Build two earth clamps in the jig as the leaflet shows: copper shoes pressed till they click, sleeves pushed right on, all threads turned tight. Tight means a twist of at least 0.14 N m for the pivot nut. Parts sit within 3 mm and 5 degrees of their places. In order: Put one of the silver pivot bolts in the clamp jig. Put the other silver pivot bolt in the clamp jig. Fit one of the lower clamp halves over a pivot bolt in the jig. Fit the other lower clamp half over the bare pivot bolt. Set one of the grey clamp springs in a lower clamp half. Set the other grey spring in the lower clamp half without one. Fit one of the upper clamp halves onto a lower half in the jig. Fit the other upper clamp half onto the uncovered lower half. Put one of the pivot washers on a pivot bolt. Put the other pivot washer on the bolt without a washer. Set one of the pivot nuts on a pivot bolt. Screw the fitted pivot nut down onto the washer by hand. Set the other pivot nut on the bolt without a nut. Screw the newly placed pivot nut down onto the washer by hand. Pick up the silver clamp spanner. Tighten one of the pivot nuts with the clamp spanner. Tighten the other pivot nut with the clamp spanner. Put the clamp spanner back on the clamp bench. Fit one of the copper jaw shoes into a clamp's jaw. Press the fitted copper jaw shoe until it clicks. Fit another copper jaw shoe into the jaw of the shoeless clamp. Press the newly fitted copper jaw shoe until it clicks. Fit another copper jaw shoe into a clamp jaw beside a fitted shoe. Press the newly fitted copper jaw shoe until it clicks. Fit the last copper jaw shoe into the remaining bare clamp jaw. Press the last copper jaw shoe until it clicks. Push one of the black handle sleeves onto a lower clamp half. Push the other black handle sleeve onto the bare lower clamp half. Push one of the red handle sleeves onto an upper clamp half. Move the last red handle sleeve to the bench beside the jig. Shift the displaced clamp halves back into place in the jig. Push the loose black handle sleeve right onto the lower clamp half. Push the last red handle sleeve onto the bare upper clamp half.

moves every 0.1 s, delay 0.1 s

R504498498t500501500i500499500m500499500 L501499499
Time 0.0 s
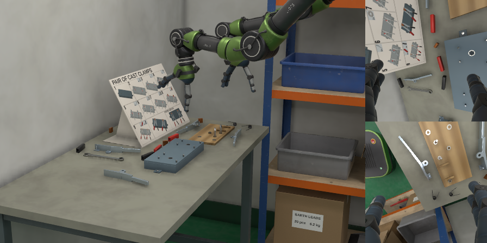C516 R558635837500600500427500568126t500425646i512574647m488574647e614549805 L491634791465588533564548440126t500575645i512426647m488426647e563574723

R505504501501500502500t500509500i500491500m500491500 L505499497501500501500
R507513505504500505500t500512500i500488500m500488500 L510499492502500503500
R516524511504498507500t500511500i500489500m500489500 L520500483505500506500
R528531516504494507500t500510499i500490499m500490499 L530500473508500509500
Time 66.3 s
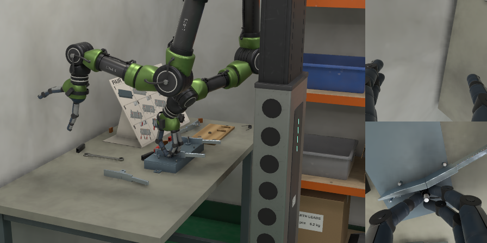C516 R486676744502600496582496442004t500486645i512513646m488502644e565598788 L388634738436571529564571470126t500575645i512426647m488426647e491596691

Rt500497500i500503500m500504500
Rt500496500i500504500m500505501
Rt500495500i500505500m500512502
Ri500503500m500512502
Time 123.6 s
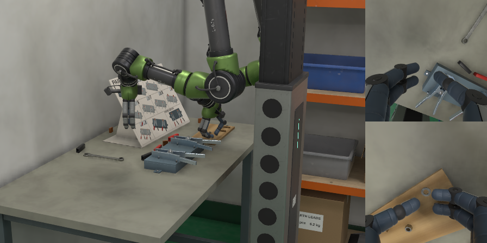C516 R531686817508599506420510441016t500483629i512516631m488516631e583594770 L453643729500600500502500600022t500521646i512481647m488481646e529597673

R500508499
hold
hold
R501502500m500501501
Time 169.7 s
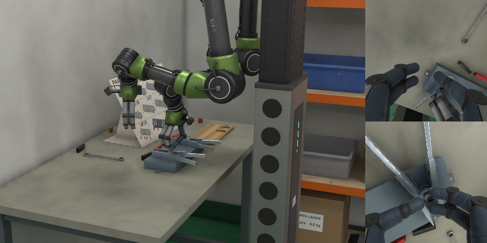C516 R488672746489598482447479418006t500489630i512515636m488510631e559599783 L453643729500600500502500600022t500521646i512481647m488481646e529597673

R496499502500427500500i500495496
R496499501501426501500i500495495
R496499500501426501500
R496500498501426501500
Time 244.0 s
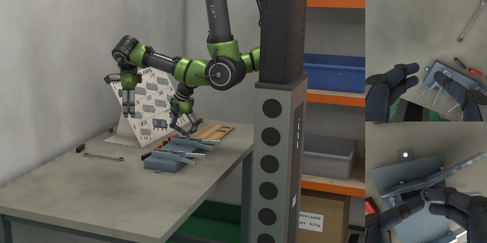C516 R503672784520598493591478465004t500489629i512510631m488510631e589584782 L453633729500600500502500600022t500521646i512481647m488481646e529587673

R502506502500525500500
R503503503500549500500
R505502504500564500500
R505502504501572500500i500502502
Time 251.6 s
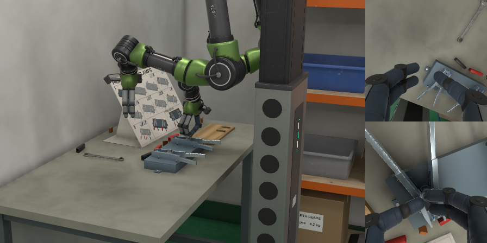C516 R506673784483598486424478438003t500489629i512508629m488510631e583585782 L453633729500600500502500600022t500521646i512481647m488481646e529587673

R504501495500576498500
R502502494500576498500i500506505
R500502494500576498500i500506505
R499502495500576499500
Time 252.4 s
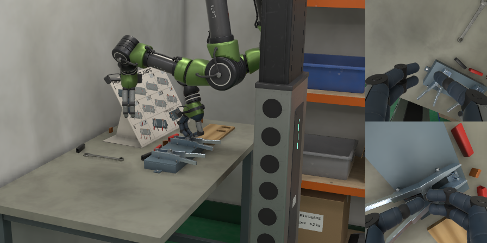C516 R505673782490598519454478586004t500489629i512510630m488510631e583585780 L453633729500600500502500600022t500521646i512481647m488481646e529587673

R496502500499577500500
R496502501499576500500
R496502502499576500500
R497502503500574500500
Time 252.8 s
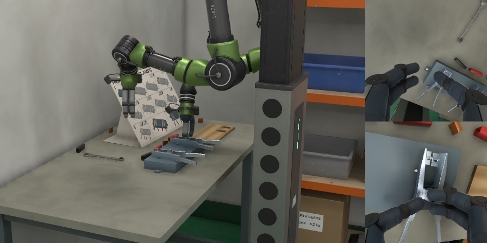C516 R504673782509598520539479590004t500489629i512510630m488510631e586584780 L453633729500600500502500600022t500521646i512481647m488481646e529587673

R498503504500571500500
R498503504500564501500i500506505
R499503502499544501500
hold
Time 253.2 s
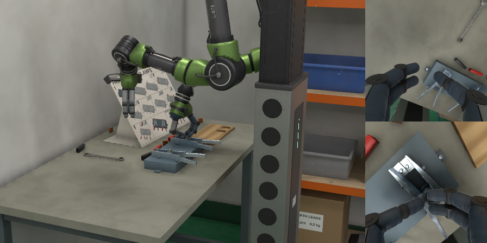C516 R502673783520598506593479530004t500489629i512511631m488510631e588584781 L453633729500600500502500600022t500521646i512481647m488481646e529587673

hold
hold
hold
R502502500
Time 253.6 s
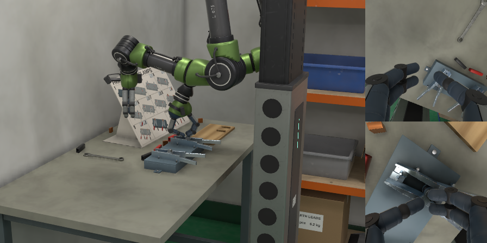C516 R502673783520598505595480524005t500489629i512511631m488510631e588584781 L453633729500600500502500600022t500521646i512481647m488481646e529587673

R503499501i500504505
R503496500500497499500
R504496499500479499500
R504497497500458499500
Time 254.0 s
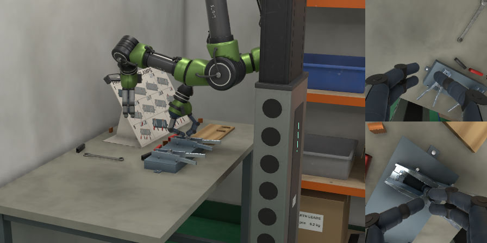C516 R503672783520598506593479530006t500489629i512514635m488510631e588584781 L453633729500600500502500600022t500521646i512481647m488481646e529587673

R504498496500441500500i500502502
R504499495499431500500i500498497
R504500496499427501500i500496496
R505500497499425500500i500496495
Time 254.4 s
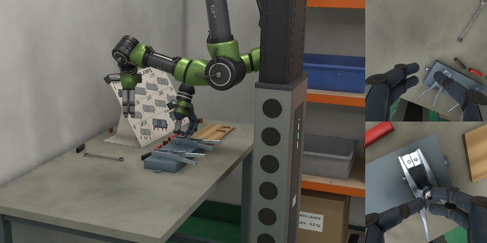C516 R504672782509598520538478590005t500489629i512512633m488510631e587584780 L453633729500600500502500600022t500521646i512481647m488481646e529587673

R505499498499425500500i500497497
R505499500499425500500
R506500501499425500500
R506500502499425499500
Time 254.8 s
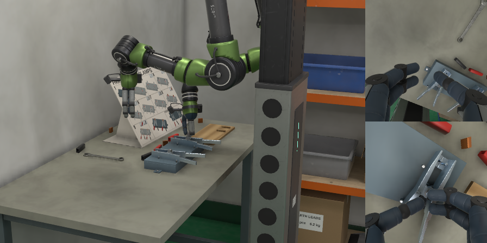C516 R505672782492598520465479591004t500489629i512510631m488510631e585585780 L453633729500600500502500600022t500521646i512481647m488481646e529587673

R505500503499425499500
R503499504500425499500
R503500504500425499500
R502500505500425499500
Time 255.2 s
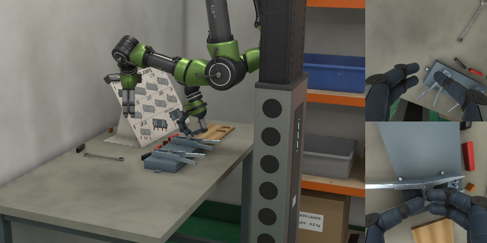C516 R506672783479598504404479520004t500489629i512510631m488510631e583585781 L453633729500600500502500600022t500521646i512481647m488481646e529587673

R501500505500425499500
R500499505500425500500
R498499504500425500500
R498500504500425500500
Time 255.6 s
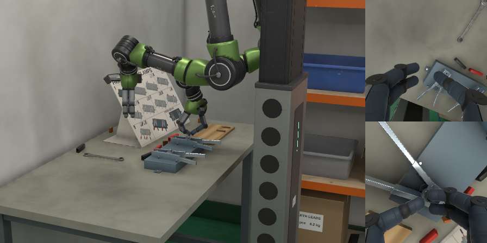C516 R506672785482598488418479447004t500489629i512510631m488510631e583585782 L453633729500600500502500600022t500521646i512481647m488481646e529587673

R497500503500425499500
R496500502501425500500
R495499501501425500500
R495499500501425500500
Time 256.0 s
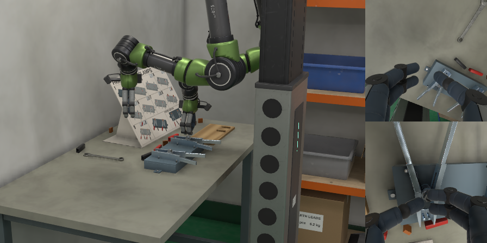C516 R504672785501598478499478402004t500489629i512510631m488510631e585585783 L453633729500600500502500600022t500521646i512481647m488481646e529587673

R496499499500425500500
R496500498500425501500
R497500497500427501500
R497500496500430501500
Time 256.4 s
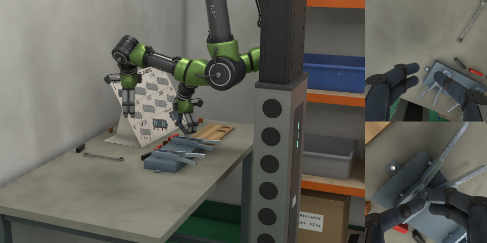C516 R503672785516597484568478430004t500489629i512510631m488510631e588584783 L453633729500600500502500600022t500521646i512481647m488481646e529587673

R497501497500443501500
R498505499500464502500
R500507501500493501500
R502505502500525500500
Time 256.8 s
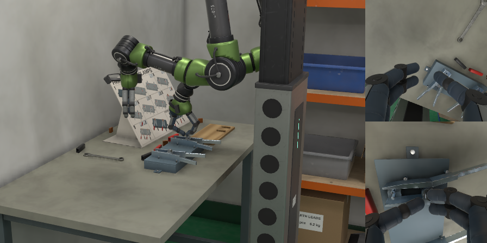C516 R503673784520598493592479468004t500489629i512510630m488510631e588584782 L453633729500600500502500600022t500521646i512481647m488481646e529587673

R503502503500549500500
R505501504500564500500
R505501504501571500500
R505501504501575500500i500502502
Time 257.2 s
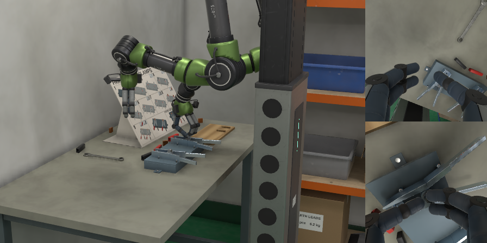C516 R504673785513597481556478421003t500489629i512508629m488510631e587584783 L453633729500600500502500600022t500521646i512481647m488481646e529587673

R505501503502576500500
R506501502502576499500i500503503
R507501500501576499500
R507501498501576499500i500504504
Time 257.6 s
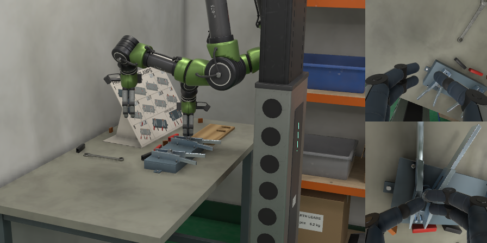C516 R505673785494598479474478406003t500489629i512508629m488510631e584585783 L453633729500600500502500600022t500521646i512481647m488481646e529587673

R507501497501576499500
R506501496501576498500
R505501495500576498500i500505505
R504501494500575499500
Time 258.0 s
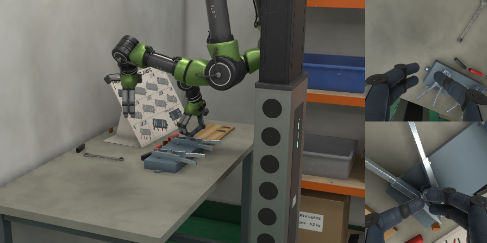C516 R506673784480598494407479471003t500489629i512509629m488510631e582586782 L453633729500600500502500600022t500521646i512481647m488481646e529587673

R502501494500575499500i500505505
R500501494500576499500i500506505
R499501494499576499500
R497501495499576499500
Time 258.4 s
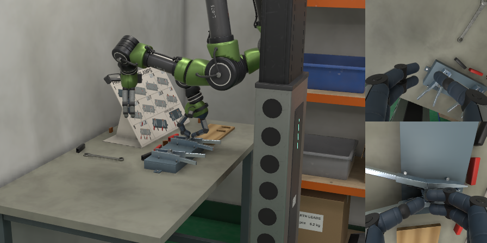C516 R506673783481598510413479544003t500489629i512509630m488510631e582586781 L453633729500600500502500600022t500521646i512481647m488481646e529587673

R496501495499576500500i500506505
R496502496499576500500i500507505
R496502498499576500500
R496502499499576500500
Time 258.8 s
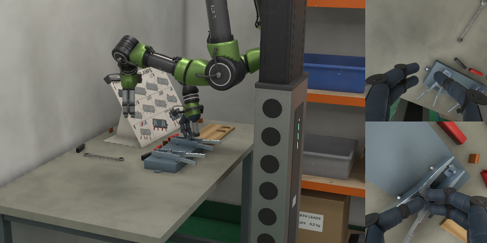C516 R505673782496598521480479595004t500489629i512509630m488510631e584585780 L453633729500600500502500600022t500521646i512481647m488481646e529587673

R495502501499576500500
R495502502500576500500
R496502503500575500500
R497502503500572501500
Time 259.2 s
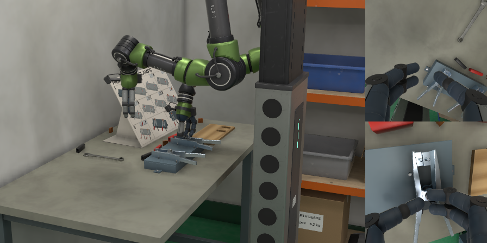C516 R503673782514597517561478576004t500489629i512510630m488510631e586584780 L453633729500600500502500600022t500521646i512481647m488481646e529587673

R498502504500567501500i500507505
R499502503499549502500
R500502501499528501500
R501502500500511501500
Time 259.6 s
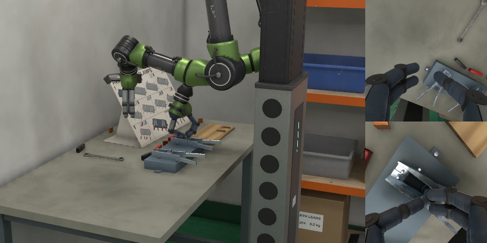C516 R502673783520598505594479526004t500489629i512511631m488510631e588584780 L453633729500600500502500600022t500521646i512481647m488481646e529587673

Ri500506504
hold
Ri500505504
R503501500
R503497500
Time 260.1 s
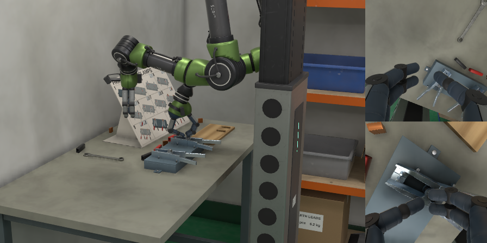C516 R502673783520598505595479523005t500489629i512511631m488510631e588584781 L453633729500600500502500600022t500521646i512481647m488481646e529587673

R504495499500492499500i500504503
R504495498500472499500
R504497496500452500500i500499499
R503498496499437500500i500496497
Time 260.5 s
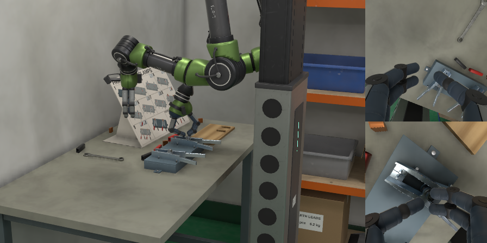C516 R503672783520598509589478539006t500489629i512515634m488510631e588584780 L453633729500600500502500600022t500521646i512481647m488481646e529587673

R504499495499430500500
R504499496499426500500i500497498
R504500497499425501500
R505500499499425500500
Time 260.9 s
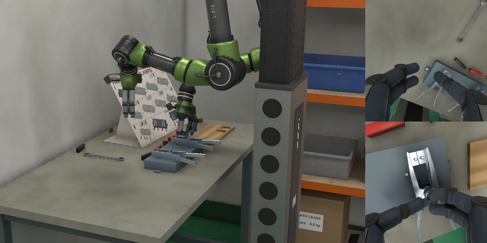C516 R504672782508598521532478592004t500489629i512511631m488510631e586584780 L453633729500600500502500600022t500521646i512481647m488481646e529587673

R505500500499425500500
R506500501499425499500
R505500502499425499500
R504500504499425499500
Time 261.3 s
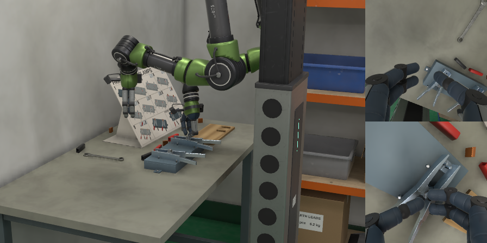C516 R506672782489598518449479583004t500489629i512511631m488510631e584585780 L453633729500600500502500600022t500521646i512481647m488481646e529587673

R504499504499425499500
R503499505500425499500
R502499505500425500500
R500500505500425500500
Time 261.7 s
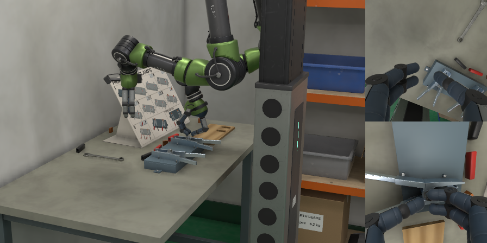C516 R506672784479598503403479513004t500489629i512511631m488510631e582585781 L453633729500600500502500600022t500521646i512481647m488481646e529587673

R499500505500425500500
R498500504500425500500
R497500504501425500500
R497499503501425500500
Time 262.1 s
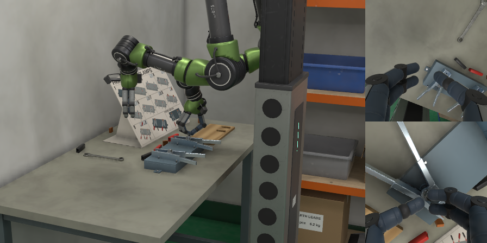C516 R506672785484598485428478434004t500489629i512511631m488510631e583585783 L453633729500600500502500600022t500521646i512481647m488481646e529587673

R496499502501425500500
R496499500501425500500
R495500499501425500500
R496500498500425500500
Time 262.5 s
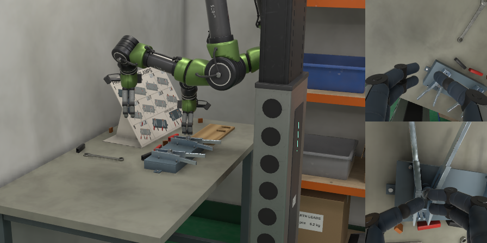C516 R504672785502598478506478403004t500489629i512511631m488510631e586584783 L453633729500600500502500600022t500521646i512481647m488481646e529587673

R496500498500425500500
R497499497500428501500
R497499497500432502500
R498503498500449502500
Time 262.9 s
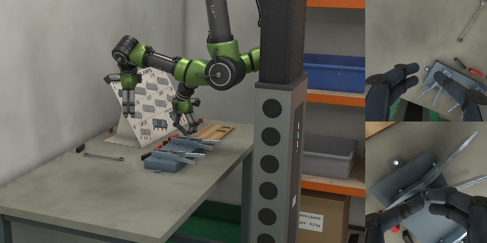C516 R503672784519597489584478450004t500489629i512511631m488510631e588584783 L453633729500600500502500600022t500521646i512481647m488481646e529587673

R499508499
R501509501500504500500
R502506502500533500500
R504503504500555500500
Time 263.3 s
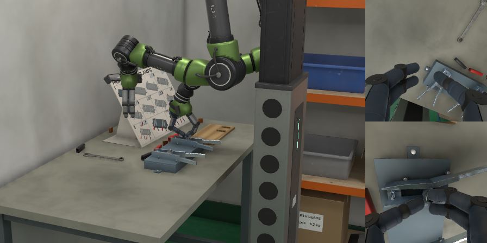C516 R503673784520598492591478465004t500489629i512510629m488510631e588584782 L453633729500600500502500600022t500521646i512481647m488481646e529587673

R504502504501567500500
R505502504501573500500
R505501504501576500500
R507501503502577500500i500503504
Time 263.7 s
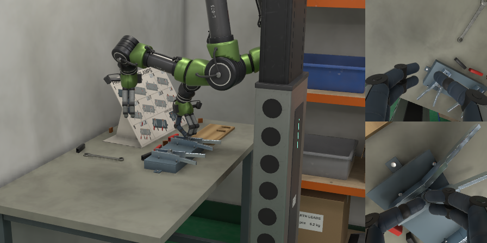C516 R504674785509597480542478412003t500489629i512507628m488510631e586584783 L453633729500600500502500600022t500521646i512481647m488481646e529587673

R507501502502577499500i500504504
R508501500501576499500i500505505
R507502499501576499500
R507502497501576499500i500506505
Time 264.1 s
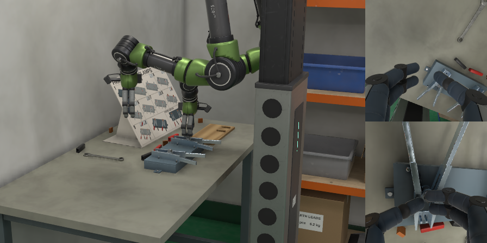C516 R505674785490597480458478412003t500489629i512508628m488510631e584585783 L453633729500600500502500600022t500521646i512481647m488481646e529587673

R506502496501576498500i500506506
R505502495500576498500i500507506
R503502495500576498500i500507506
R502502495500576498500i500507506
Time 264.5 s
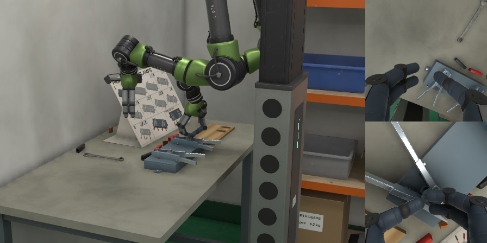C516 R506674784479598494405478477003t500489629i512508629m488510631e582586782 L453633729500600500502500600022t500521646i512481647m488481646e529587673

R500502495500577498500i500508506
R499502495500577499500i500508507
R498502496500577499500
R497502496500576499500i500508507
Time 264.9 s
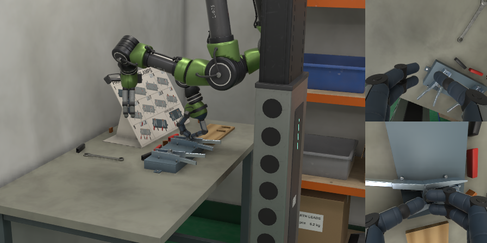C516 R506674782483598513422478559003t500489629i512509630m488510631e583585780 L453633729500600500502500600022t500521646i512481647m488481646e529587673

R497502497500576499500
R496503499499576499500i500508506
R496503500499576499500i500508506
R496503502499576499500
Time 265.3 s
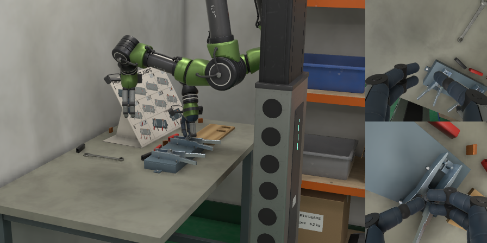C516 R504673782501598521507479597004t500489629i512510630m488510631e585585780 L453633729500600500502500600022t500521646i512481647m488481646e529587673

R497503503500576500500
R497503503500575500500
R498503504500572500500
R499503503499564501500
